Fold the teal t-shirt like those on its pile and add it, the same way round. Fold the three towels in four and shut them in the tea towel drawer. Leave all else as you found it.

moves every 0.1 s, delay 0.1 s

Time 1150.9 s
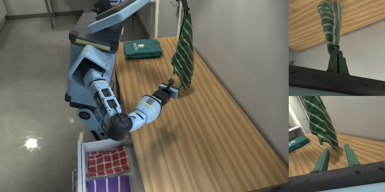C540 R551716533553518583584500446040e474697428 L567635606537593499536487592002e494612656

L500500500494485500500
L500500500494485500500
L500500500494485500500
L500500500494485500500e503503501
L500500500493485500500
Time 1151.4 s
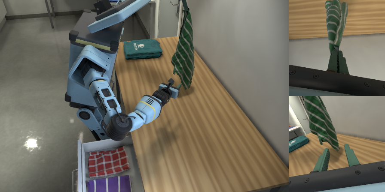C540 R551716533553518583584500446040e474697428 L567635606537593499509498600002e493611656

L500500500493485500500
L500499500494485500500
L500500500494485500500
L500500500494485500500
L500500500494485500500
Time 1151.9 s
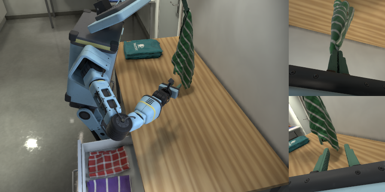C540 R551716533553518583584500446040e474697428 L567635606538593498480510598002e493612656

L500500500494486500500
L500500500495487500500
L500500500495488500500
L500500499496490500500
L500500500497492500500
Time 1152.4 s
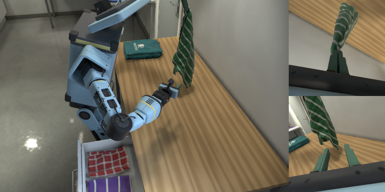C540 R551716533553518583584500446040e474697428 L567635606538593498457519588002e493611656

L500499500498494500500e503503501
L500499500498496500500
hold
L500501500
hold
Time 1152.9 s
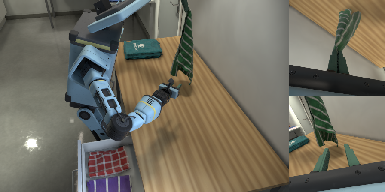C540 R551716533553518583584500446040e474697428 L567635606538593498451522584002e493612656

hold
hold
hold
hold
hold
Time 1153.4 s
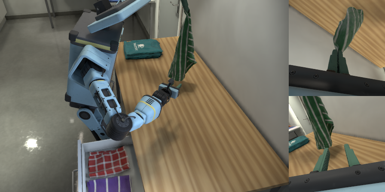C540 R551716533553518583584500446040e474697428 L567635606538593498451522584002e493612656

hold
hold
hold
hold
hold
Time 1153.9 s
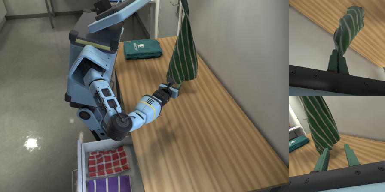C540 R551716533553518583584500446040e474697428 L567635606538593498451522584002e493612656

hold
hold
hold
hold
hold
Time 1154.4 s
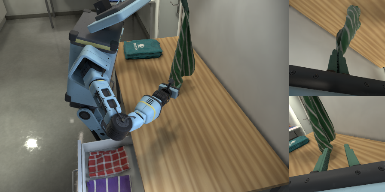C540 R551716533553518583584500446040e474697428 L567635606538593498451522584002e493612656

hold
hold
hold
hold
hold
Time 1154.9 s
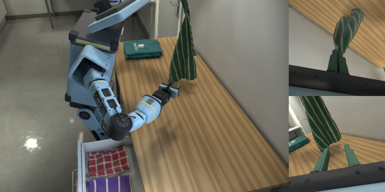C540 R551716533553518583584500446040e474697428 L567635606538593498451522584002e493612656

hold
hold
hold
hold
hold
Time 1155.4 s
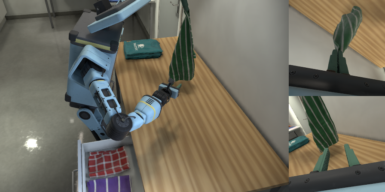C540 R551716533553518583584500446040e474697428 L567635606538593498451522584002e493612656

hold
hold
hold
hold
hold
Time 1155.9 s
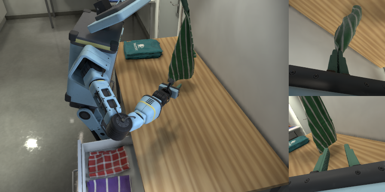C540 R551716533553518583584500446040e474697428 L567635606538593498451522584002e493612656

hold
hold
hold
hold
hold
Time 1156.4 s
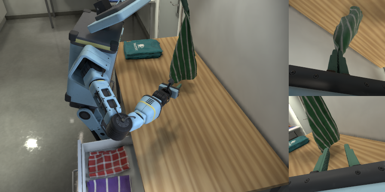C540 R551716533553518583584500446040e474697428 L567635606538593498451522584002e493612656

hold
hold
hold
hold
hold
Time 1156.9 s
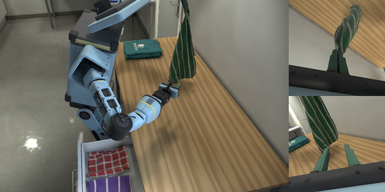C540 R551716533553518583584500446040e474697428 L567635606538593498451522584002e493612656

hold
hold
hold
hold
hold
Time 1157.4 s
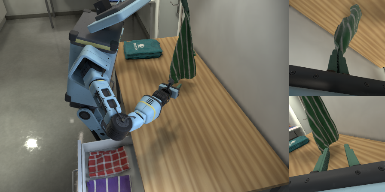C540 R551716533553518583584500446040e474697428 L567635606538593498451522584002e493612656

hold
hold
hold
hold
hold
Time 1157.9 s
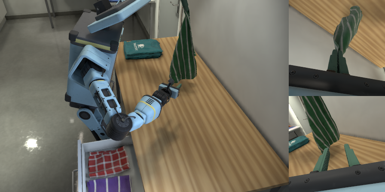C540 R551716533553518583584500446040e474697428 L567635606538593498451522584002e493612656

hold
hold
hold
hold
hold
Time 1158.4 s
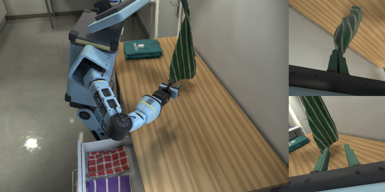C540 R551716533553518583584500446040e474697428 L567635606538593498451522584002e493612656

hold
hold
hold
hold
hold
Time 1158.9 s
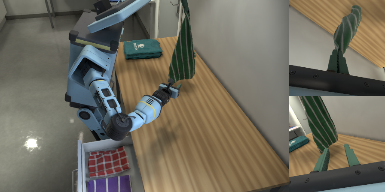C540 R551716533553518583584500446040e474697428 L567635606538593498451522584002e493612656

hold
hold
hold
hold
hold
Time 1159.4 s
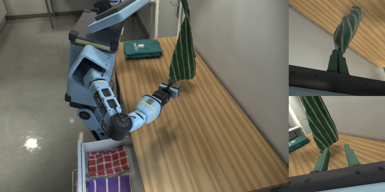C540 R551716533553518583584500446040e474697428 L567635606538593498451522584002e493612656

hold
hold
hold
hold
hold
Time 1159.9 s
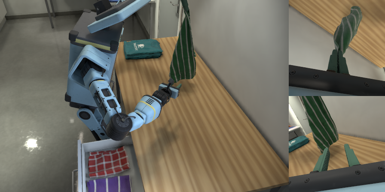C540 R551716533553518583584500446040e474697428 L567635606538593498451522584002e493612656

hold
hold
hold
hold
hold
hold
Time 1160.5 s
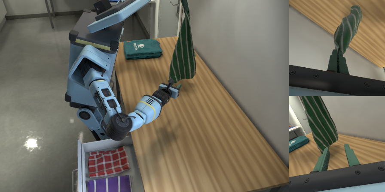C540 R551716533553518583584500446040e474697428 L567635606538593498451522584002e493612656

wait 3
R502500502
R503499504500499500500 L500500500501502500500
R505498507501498500500 L500500500502504500500
R508498509e514495506 L500500500502505500500
R510498512500498499500e512507510 L500500500502506500500
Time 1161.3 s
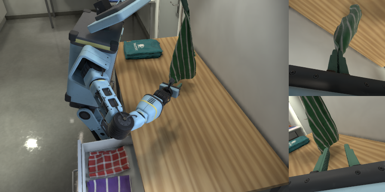C540 R552716535552517584585500447040e477695428 L567635606538593499453520586002e493612656

R511497515501497499500e510517513 L500500501503508500500
R513495517502496499500e511520517 L500498500504509500500
R514497519501496500500e512521519 L500500500504510500500
R515496520501496500500e514518521 L500500500504511500500
R515496520501496499500e515515521 L500500501504511500500
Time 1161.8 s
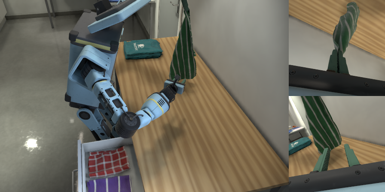C540 R559714543547515587588500453040e484703436 L567635606537593498467515593002e494613656

R515496519501496499500e515513522 L500500500505510500500
R515496519501496500500e515512523 L500500500505510500500
R515495519502496500500e514511524 L500499500504511500500
R515497520502496499497e514510525 L501500500504511500500
R515496520501496499500 L500500500505511500500
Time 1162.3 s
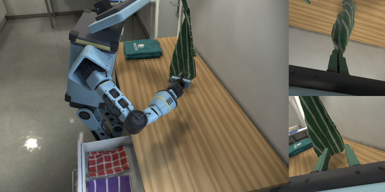C540 R567712553540512591592501460040e492710448 L567635606537593499486507599002e495613656

R515496520501496499500 L500501500505511500500
R514496518501496499500 L500500500504510500500
R512497515501497500500 L500500500503508500500
R510497512501498500500 L500499500502507500500
R507498510501498500500 L500500500502506500500
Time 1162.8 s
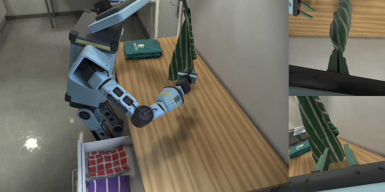C540 R574710562533510594594500467037e499713461 L567635606537593499503500600002e495614656

R506498508 L500500500502504500500
R505498506500499500500 L500500500502503500500
hold
hold
hold
